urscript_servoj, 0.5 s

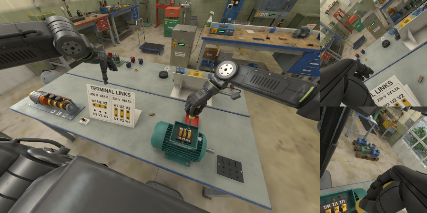R joints 96 28 -100 88 134 -73 -77, 449 -21 414, -4 1 -100, -64 77 3, 16, tips 21 24 104, 18 51 105, 3 55 106, -10 45 101, -23 48 92. L joints 8 109 4 125 84 -64 53, 443 371 527, 0 0 -100, -98 -21 0, 81, tips 13 10 103, 18 -89 104, 3 -90 105, -11 -90 102, -24 -88 86. Torso joints 936. Base. Camera 127 28 801, 61 21 -77, 33 -94 0
servoj([1.6708, 0.4812, -1.7378, 1.5406, 2.3350, -1.2791, -1.3472]) # right
rq_move(203) # right
set_thumb([0.021, 0.024, 0.104]) # right
set_index([0.018, 0.051, 0.105]) # right
set_middle([0.003, 0.055, 0.106]) # right
set_ring([-0.010, 0.045, 0.101]) # right
set_little([-0.023, 0.048, 0.092]) # right
servoj([0.1385, 1.9061, 0.0636, 2.1752, 1.4596, -1.1161, 0.9216]) # left
rq_move(0) # left
set_thumb([0.013, 0.010, 0.103]) # left
set_index([0.018, -0.089, 0.104]) # left
set_middle([0.003, -0.090, 0.105]) # left
set_ring([-0.011, -0.090, 0.102]) # left
set_little([-0.024, -0.088, 0.086]) # left
set_torso([0.936])
set_base([0.000, 0.000, 0.0000])

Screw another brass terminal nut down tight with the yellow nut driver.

servoj([1.6851, 0.5537, -1.7492, 1.6803, 2.2909, -1.1535, -1.2409]) # right
rq_move(247) # right
set_thumb([0.011, 0.051, 0.093]) # right
set_index([0.017, 0.042, 0.102]) # right
set_middle([0.004, 0.039, 0.098]) # right
set_ring([-0.009, 0.041, 0.099]) # right
servoj([0.1405, 1.9062, 0.0628, 2.1769, 1.4596, -1.1171, 0.9225]) # left
set_base([0.000, 0.000, 0.0002])
